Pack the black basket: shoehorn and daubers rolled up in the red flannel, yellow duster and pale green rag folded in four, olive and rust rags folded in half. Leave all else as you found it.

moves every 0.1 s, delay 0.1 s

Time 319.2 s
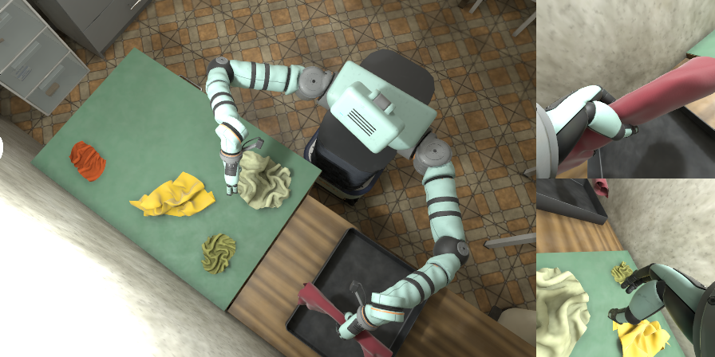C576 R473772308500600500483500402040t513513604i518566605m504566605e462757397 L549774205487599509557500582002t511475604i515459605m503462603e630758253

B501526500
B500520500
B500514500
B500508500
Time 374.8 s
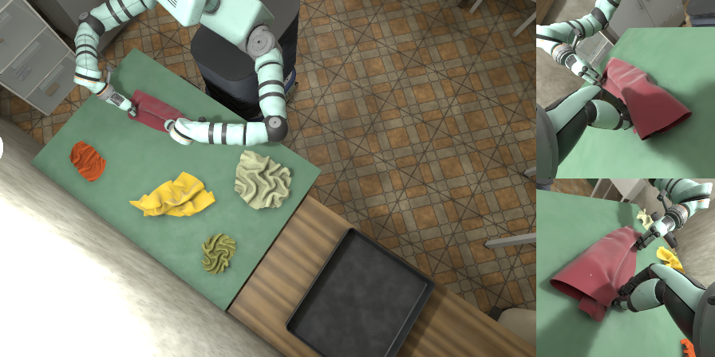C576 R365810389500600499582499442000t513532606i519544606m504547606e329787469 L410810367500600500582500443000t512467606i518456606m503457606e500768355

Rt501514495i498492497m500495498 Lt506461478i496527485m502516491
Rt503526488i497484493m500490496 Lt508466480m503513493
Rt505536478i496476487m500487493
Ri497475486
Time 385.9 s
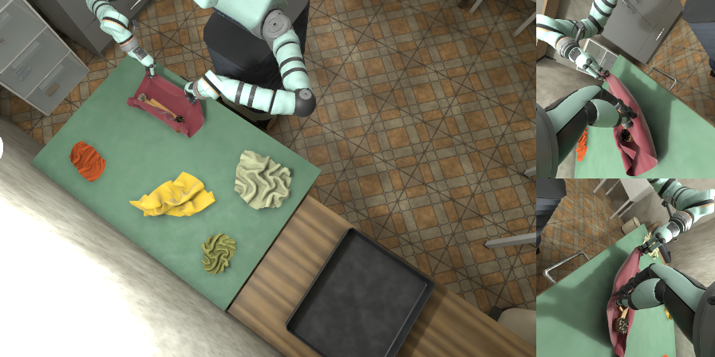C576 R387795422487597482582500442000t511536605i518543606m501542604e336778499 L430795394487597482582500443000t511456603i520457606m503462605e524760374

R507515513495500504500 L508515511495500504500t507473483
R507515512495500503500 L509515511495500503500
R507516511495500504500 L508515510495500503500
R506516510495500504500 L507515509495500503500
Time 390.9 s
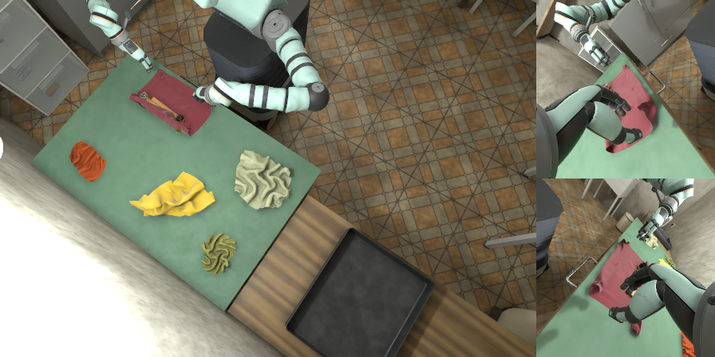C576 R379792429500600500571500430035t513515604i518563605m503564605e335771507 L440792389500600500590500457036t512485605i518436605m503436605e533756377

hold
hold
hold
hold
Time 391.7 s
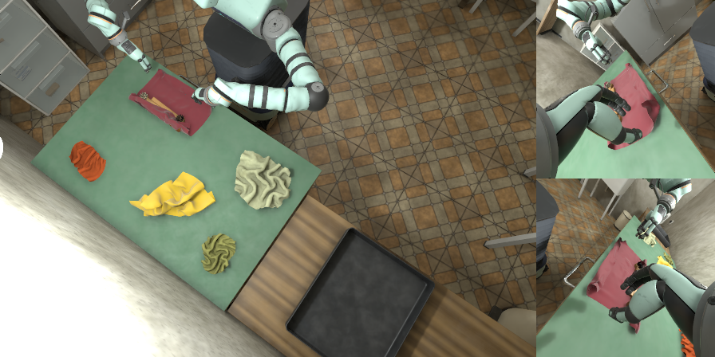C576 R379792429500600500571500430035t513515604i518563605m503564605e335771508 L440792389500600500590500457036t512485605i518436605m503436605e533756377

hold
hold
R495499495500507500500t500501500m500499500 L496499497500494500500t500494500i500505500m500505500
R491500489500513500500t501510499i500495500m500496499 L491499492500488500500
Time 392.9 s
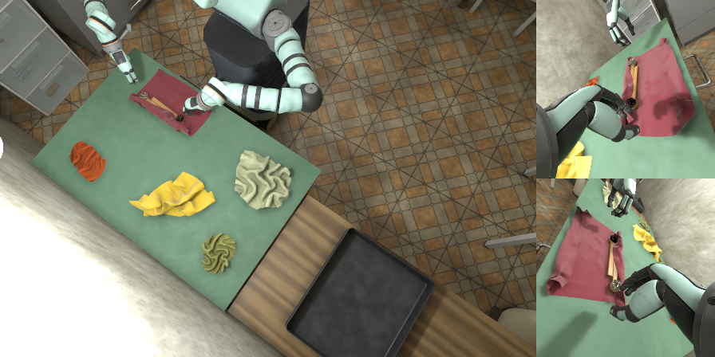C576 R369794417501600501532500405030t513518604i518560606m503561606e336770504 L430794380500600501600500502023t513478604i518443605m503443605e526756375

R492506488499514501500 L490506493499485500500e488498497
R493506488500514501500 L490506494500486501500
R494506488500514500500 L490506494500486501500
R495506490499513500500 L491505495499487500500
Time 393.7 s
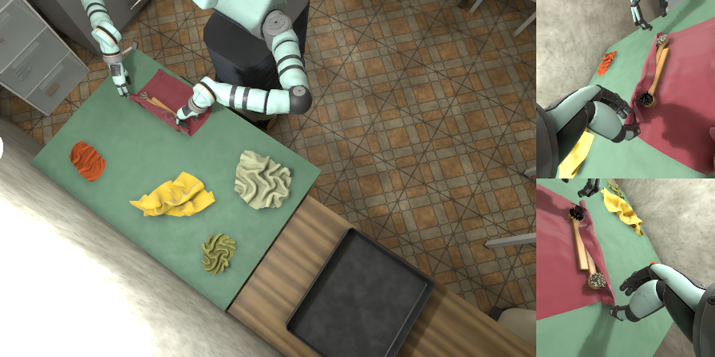C576 R364799409500600500500500400030t513518605i518560606m503561605e336771499 L423799375500600500594500534024t513479604i518442605m503443605e519755374

L500498501
hold
R500500499500504500500t500501500i500499500m500499501 L500500502500497500500t500499500i500502500m500501500
R500501497500510500500 L500502502500492500500t501492498i500505499m500503499
R500502497500514500500m500499500 L499504502500489500500t500498500i500501500m500502500
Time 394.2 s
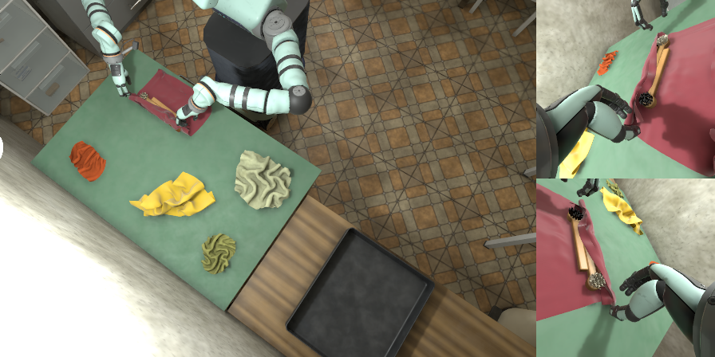C576 R364800408500600500496500400030t513518605i518560606m503561605e336771498 L423800376500600500593500537023t513479604i518443605m503443605e518755373

R500504497500515500500 L499504502500488500500t500495499i500503499
R500504496499515500500 L498504502500488500500t501485495i499510497m500505498
R500503496499515500500 L498505502500488500500t500501500i500499500m500501500
R500504497500514500500 L499505502500489500500t501491498i500505499m500504499
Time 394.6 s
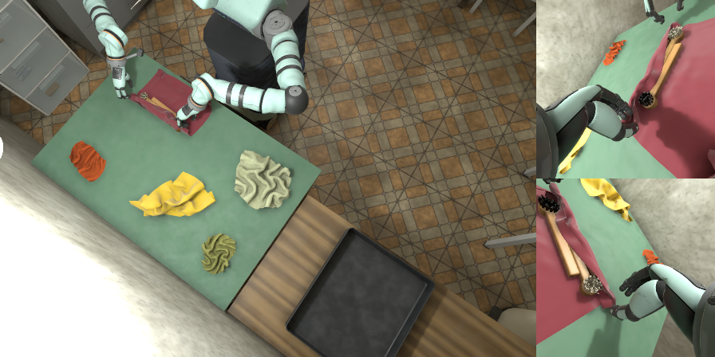C576 R364802406500600500473500404028t513519605i518559606m503560605e337770494 L422803376500600500584500554007t514468602i517450603m503447604e515754373

R500504498500513500500 L499505503500490500500t499508503i500495502m500498501
R500506499500509501500 L500506502499493500500t500497500i500503500m500501500
R500509500 L500507501499497500500t499508502i500496501m500498501
R501509500 L500508502500499500500
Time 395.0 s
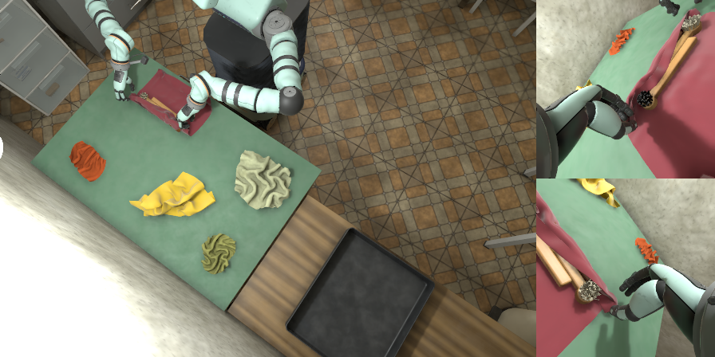C576 R364805405500600500458500409028t513519605i518559606m503560605e338771492 L421806377500600500577500564009t513470603i517449604m503447604e512755373

R501508500 L500508501i500497501
R501505501 L501505501
R501502501 L501501501
hold
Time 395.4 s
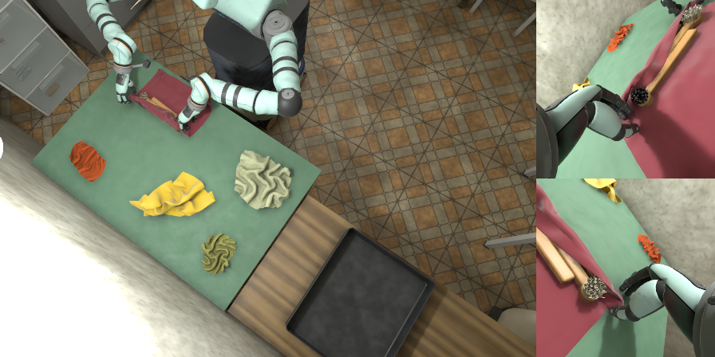C576 R364809405500600500458500409028t513519605i518559606m503560605e338772492 L421809377500600500577500564017t513476604i518446605m503446605e512756372

hold
Rt500503500i500495500m500498500 L500499500t500498500i500503500m500502500
Rt500506500i500493500m500495500 Lt500495500i500505500m500505500
Ri500493499 L500498500i500505500
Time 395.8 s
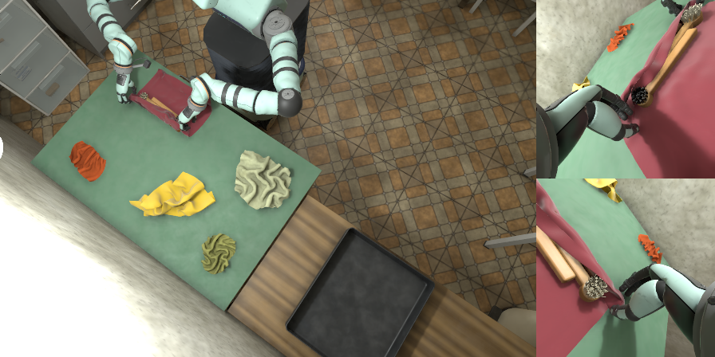C576 R364809405500600500458500409023t513521605i518556606m503558605e338772492 L421809377500600500577500564013t513474604i518448605m503448605e512757372

Rt500505500i500493499m500495500 L499498500t500496500i500506500m500505500
Rt500505500i500494500m500495500 L499498500t500496500i500506500m500505500
Rt500505500m500495500 L500498500t500496500i500506500m500505500
Rt500505500i500495500m500495500 L500498500t500496500i500506499m500505500
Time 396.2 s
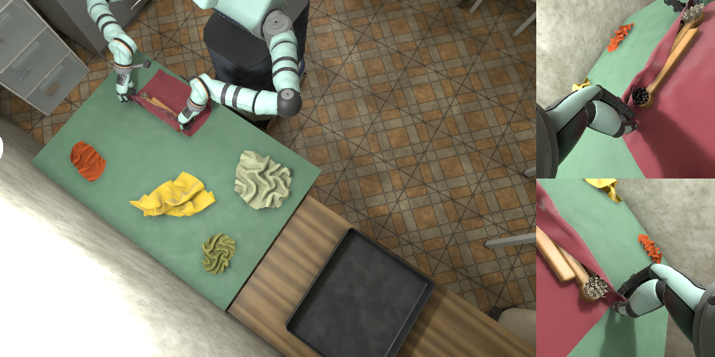C576 R364809405500600500458500409010t513527605i518549606m503552605e338772492 L421809376500600500577500564002t513469604i518455606m503454605e511757372

Rt500505500i500494500m500495500 Lt500496500i500506498m500505500
Rt500505500i500494500m500495500 Lt500496500i500505498m500505500
Rt500506500i500493499m500495500 Lt500495500i500504499m500505500
Rt500506500i500494498m500494500 Lt500494500m500504500
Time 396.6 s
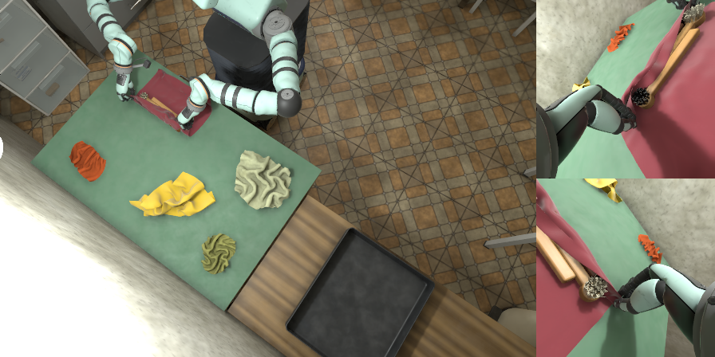C576 R364809405500600500458500409002t513531605i518543606m503547606e338772492 L421809376500600500577500564000t512467605i518458605m503460606e511757372

Rt500508499m500494499 Lt500493500
Rt500504498i500498499m500494499 Li499502499m500502499
Rt500508498i500497499m500498499 Lt502485495i499508497m501505497
Rt501520493i498490495m501495497 Lt503473489i497516492m501509495
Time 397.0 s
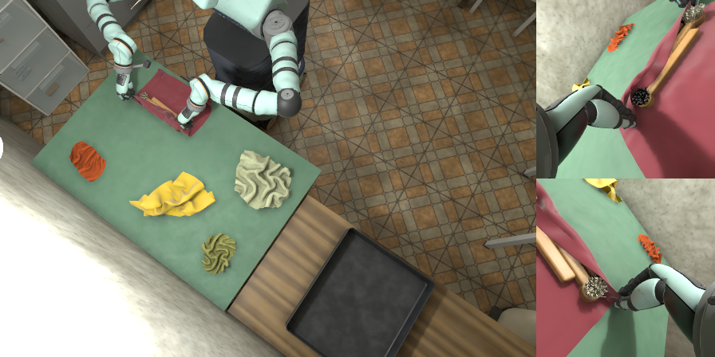C576 R364809405500600500458500409000t513530606i518541605m503542606e338772492 L421809376500600500577500564000t512465606i518459605m503461606e511757372

Rt503532486i497482491m501492495 Lt505462480i496523487m502512492
Rt505539478i497475486m501489493 Lt506462479i496523486m501512492
Li495522487
Ri497476486 Lt506467480
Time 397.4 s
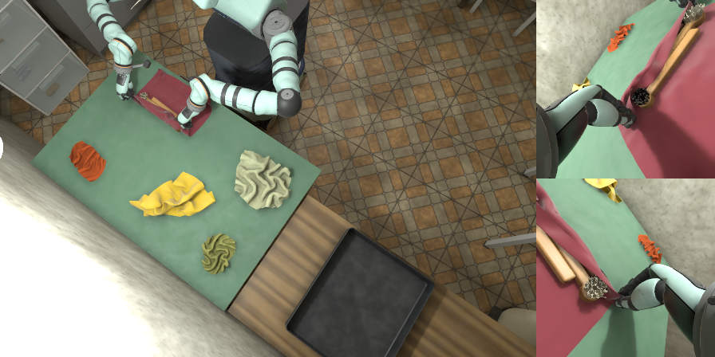C576 R364808405500600500458500409000t511533605i518541605m504542605e338772492 L421809376500600500577500564000t511459604i518461604m503462605e511757372

hold
hold
Lt501505501i499497501m500496501
Lm500496500
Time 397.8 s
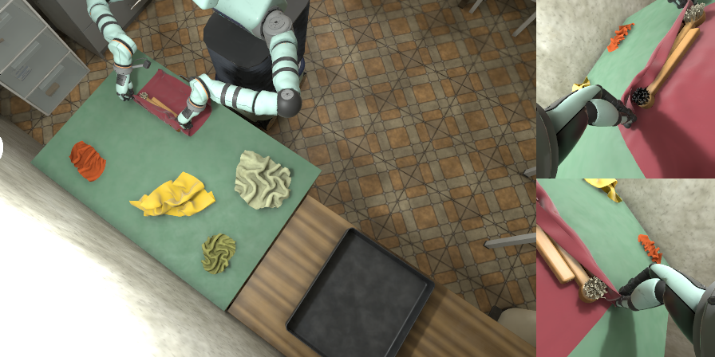C576 R364809405500600500458500409000t511534605i518541605m505543605e338772492 L421809376500600500577500564000t511459604i518461605m503462605e511757372

Lt506468481i496522487m502512493
R500497500 L501497500i496525485
R500493499 L500493498
R500489499 L499489497i496522487
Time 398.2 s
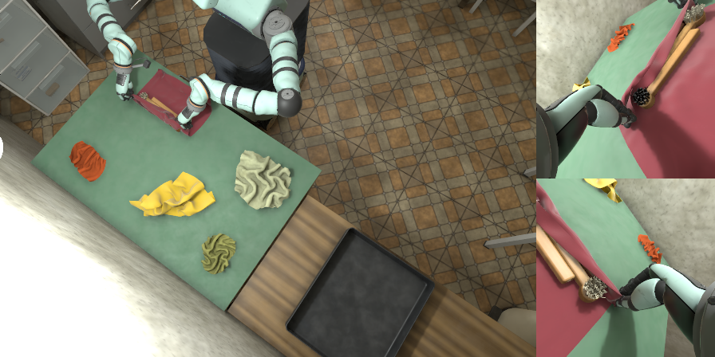C576 R364808404500600500458500409000t510534605i518540605m505544605e338772492 L421808375500600500577500564000t511457603i518462604m503462605e511756372

R499487498 L499487497i496521487
R499486498 L499487497t501506501i500497501m500496500
R500487498 L499487497t501507501
R499487498 L500487497t500506501
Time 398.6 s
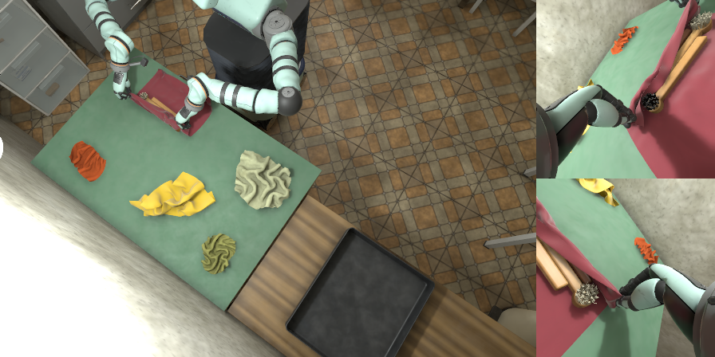C576 R363803403500600500458500409000t510534605i518540605m505544605e338769490 L420803374500600500577500564000t512458603i519459605m503460605e511754373

R499487498 L500487496t500501499i500502499m500499500
R500489498 L500489497
Lt499503500i501500500
Li501500500
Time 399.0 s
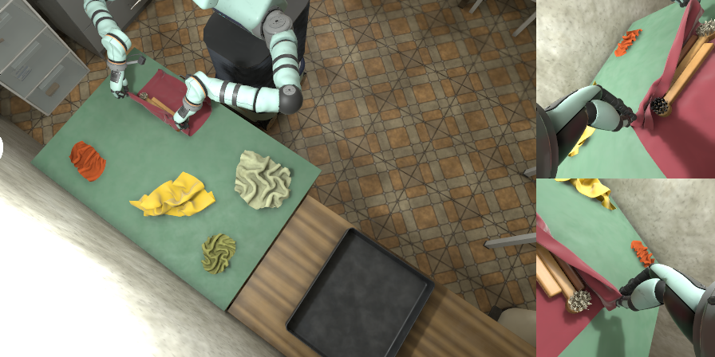C576 R363799402500600500458500409000t510534605i518540605m505544605e339768489 L420799372500600500577500564000t512458602i519460605m503460605e512753373

Lt499503500
L500498501
Lt498503500i501499501
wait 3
L502502503499494501500t497503500i501499500
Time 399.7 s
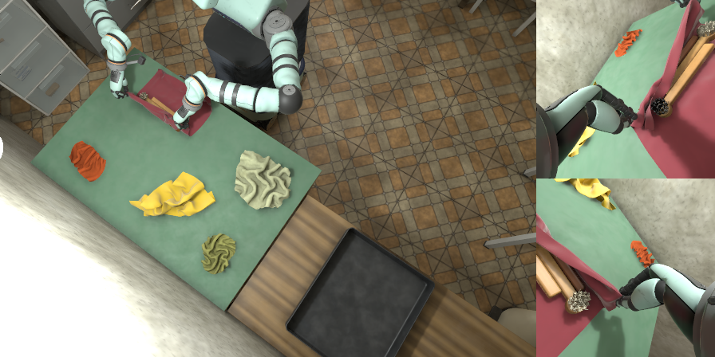C576 R363799402500600500458500409000t510534605i518540605m505544605e339768489 L419799372500600500577500564000t512459601i521459605m503460604e512753373

L504506505498488502500t497507500i501496501m499495501
L504507506498486502500t497516502i502488503m499489502
L503506505498486502500t497523502i502482503m499484502
L503507504498489501500t498520502i501484502m500485501
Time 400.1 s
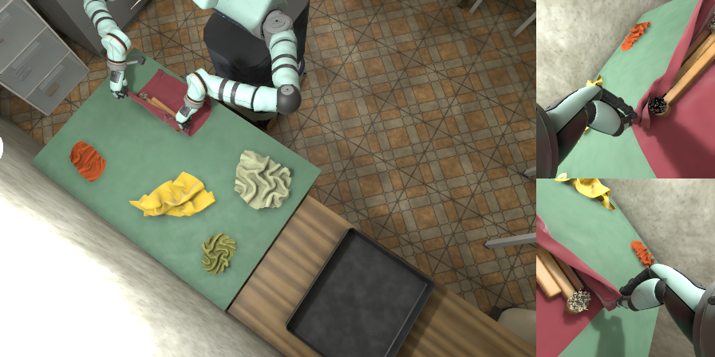C576 R363799402500600500458500409000t510534605i518540605m505544605e339768489 L421802374497600497565504576002t510467602i522452607m502454605e509752373

L502508504499493501500t500511501i500488500m501489500
L501508502t501504501i499494499
L501508501t502501501i498499499e497504499
L501508501i497501499e495503500
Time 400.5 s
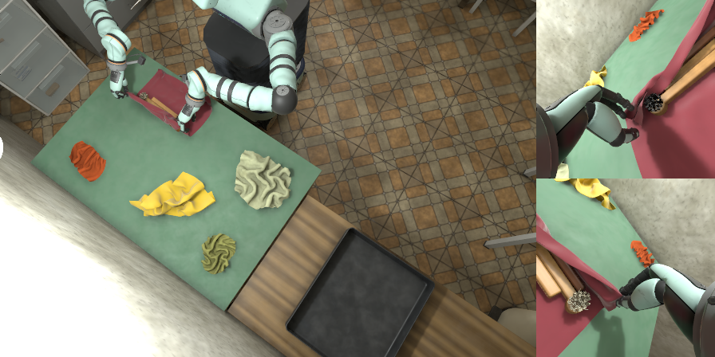C576 R363799402500600500458500409000t510534605i518540605m505544605e339768489 L421806375496600496557505582030t510482603i522439607m503441606e507753373

L501507502i497501499
L501504501t501499500
hold
hold
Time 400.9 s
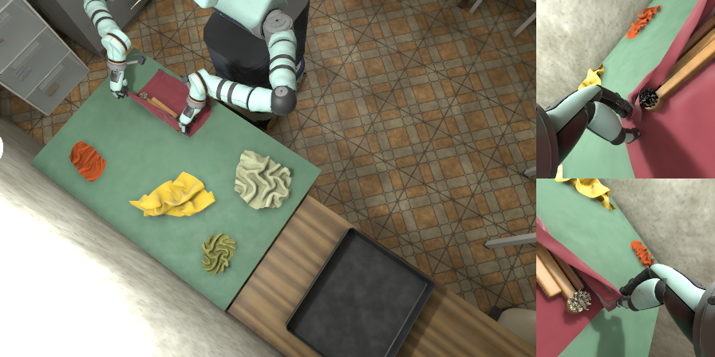C576 R363799402500600500458500409000t510534605i518540605m505544605e339767489 L421809375496600496557505582029t511482604i519440606m503440606e507754373

Lt501499501i499501499
Li498501499
Li499500499
hold
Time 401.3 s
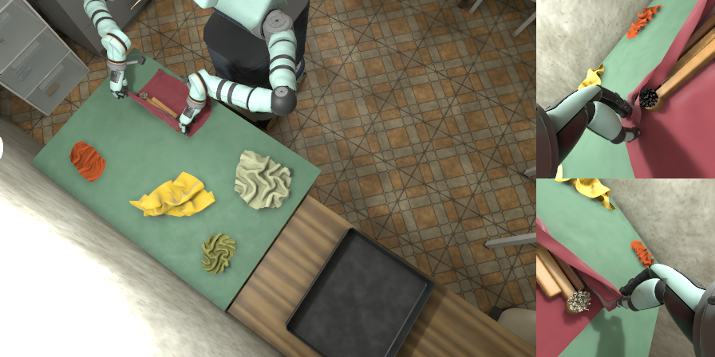C576 R363799402500600500458500409000t510534605i518540605m505544605e339767490 L421809375496600496557505582028t512481605i517441605m503440606e507754373

Lt501497500i500503500m500504499
Lt501494500m500506500
Li500504501
Lt500495500i500504500m500505500
Lt500495500i500505500m500506500
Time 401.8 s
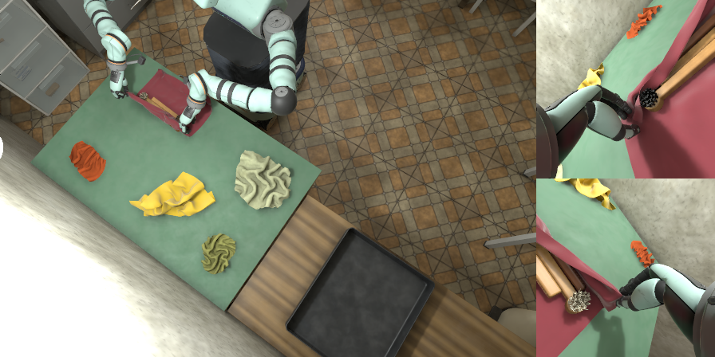C576 R363799402500600500458500409000t510534605i518540605m505544605e339767490 L421809375496600496557505582018t513476605i517444606m503446606e507754373

Lt500496500i500506500m500506500
Lt500495500i500505500m500506500
Lt500495500i500506500m500506500
Lt500495500i500506500m500506500
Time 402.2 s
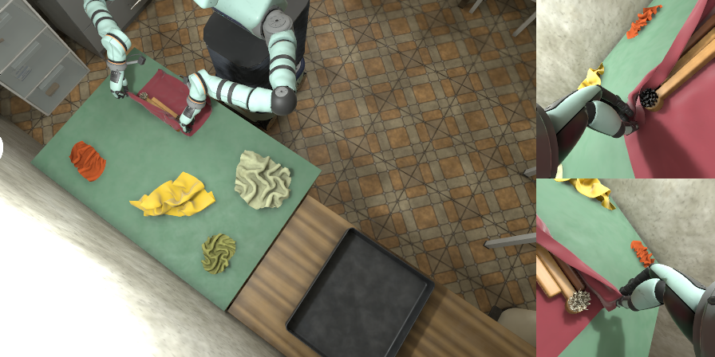C576 R363799402500600500458500409000t510534605i518540605m505544605e339767490 L421809375496600496557505582007t513471605i517450606m503453606e507754373

Lt500495500i500506500m500506500
Lt500495499i500507499m501506499
Lt499495500i500507498m501505499
Lt500495499i500506498
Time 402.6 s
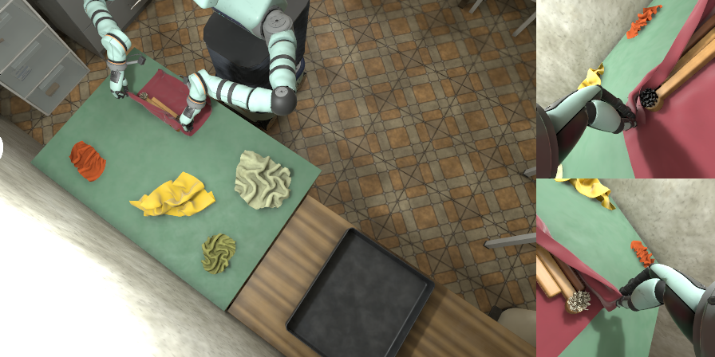C576 R363799402500600500458500409000t510534605i518539605m505544605e339767490 L421809375496600496557505582000t513466605i518457606m503460606e507754373

Lt500494500m500502500
Lt500493498i500503499m500502499
Lt502482493i499510496m500506497
Lt503469485i497520490m501511493
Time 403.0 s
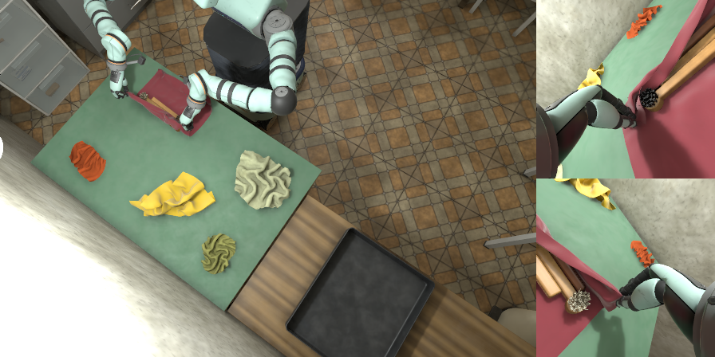C576 R363799402500600500458500409000t510534605i518539605m505544605e339767490 L421809375496600496557505582000t513464606i518457606m504460606e507754373

Lt505464479i496525486m501513492
Lt505467481
Li496522487
Lm501511493
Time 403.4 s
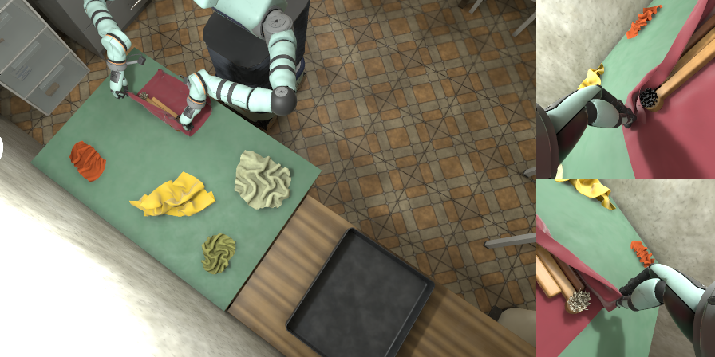C576 R363799402500600500458500409000t510534605i518539605m505544605e339767490 L421809375496600496557505582000t512457603i518460605m504463605e507754373

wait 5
L500497501
L500496501
L500493499500501499500
L499490497501502499500
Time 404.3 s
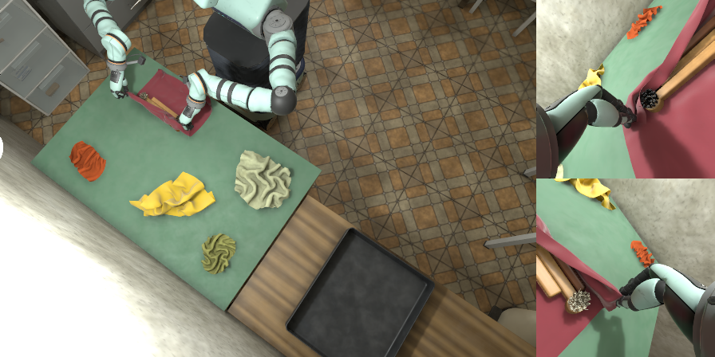C576 R363799402500600500458500409000t510534605i518539605m505544605e339767489 L421808374497600496558505581000t512457603i518460605m504463605e507753373

L498488496501502499500
L498487496501503499500
L497487496501503499500
L497487496501503499500t501506501i499498500m500496500
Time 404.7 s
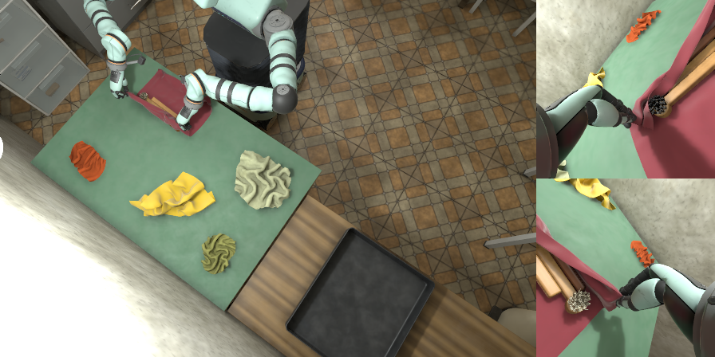C576 R363799402500600500458500409000t510534605i518539605m505544605e339767490 L420803372499600498561502579000t512457603i518460605m504463605e508752373

L498487496502503499500t500506501i500498501m500496501
L498488496501503500500t500506500
L499493497t500499498i500505498m500499500
L500497500500500500500t499501500i500504499m499498501
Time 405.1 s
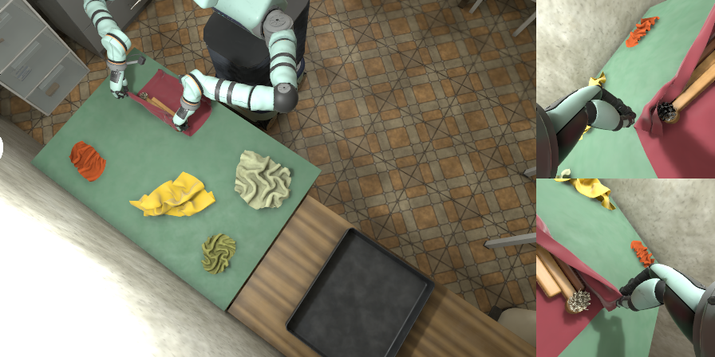C576 R363799402500600500458500409000t510534605i518539605m505544605e339767490 L419799370499600499564501576000t512461603i519456606m504461604e508751373

Lt499499500i500504499m499498501
Lt499500499
Lt499501500i499502499
Lt499503500i499501500m500497501
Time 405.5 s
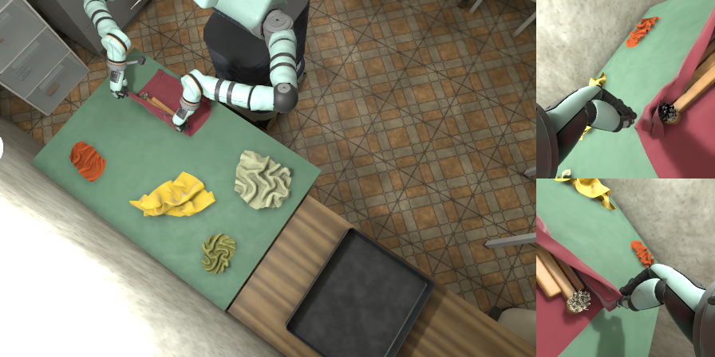C576 R363799402500600500458500409000t510534605i518539605m505544605e339767490 L419799370500600500564501577000t512461603i519458606m503461604e508750373

Lt499501500i500501500m500498501
hold
Lm499498501
hold
hold
Lt499501500
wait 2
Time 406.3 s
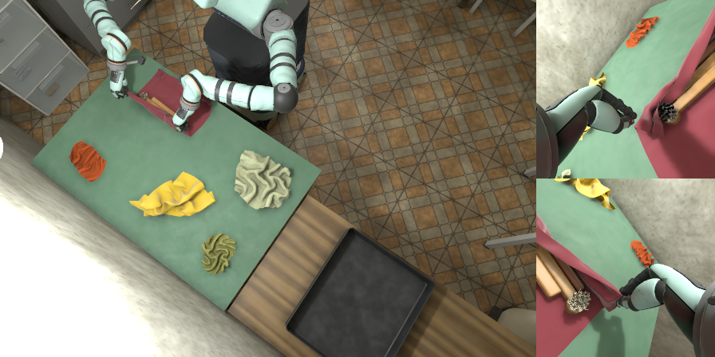C576 R363799402500600500458500409000t510534605i518540605m505544605e339767490 L419799370500600500564501577000t512461602i520457606m503461604e508750373

hold
Lt499500500
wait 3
Lt499501500
hold
hold
Lt499500500
hold
L501501503500499500500t499505500i500499500m499495501
L502504506500497500500t499513501i500491501m499488502
L502505507500496500500t499518501i500487501m500482503
L501505507500496500500i500486501m501487500
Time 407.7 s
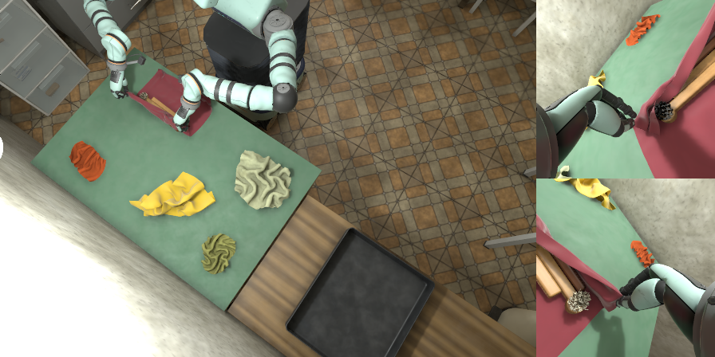C576 R363799402500600500458500409000t510534605i518540605m505544605e339767490 L419801372500600500561500579008t511471603i520450607m502450606e507751373

L501505507500496500500t500508501i499492500
L501506506500497500500t501503501i499497499
L501507504500498500500i499500499
L501507502
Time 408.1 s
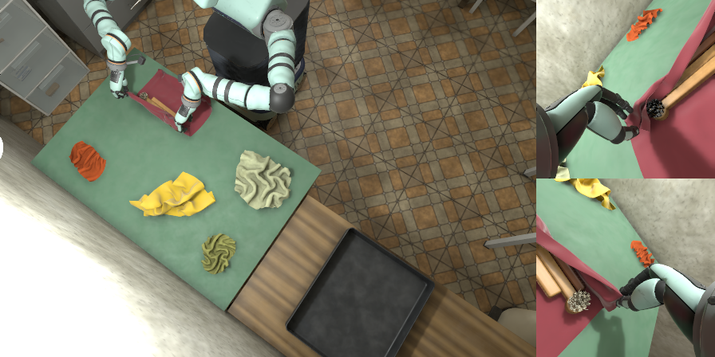C576 R363799402500600500458500409000t510534605i518540605m505544605e339767490 L419805374500600500557500582023t512479604i519443606m503443605e505751373

L501508502t501499500i499500500
L500508501i499501500m501501500
L500507501
L501506501
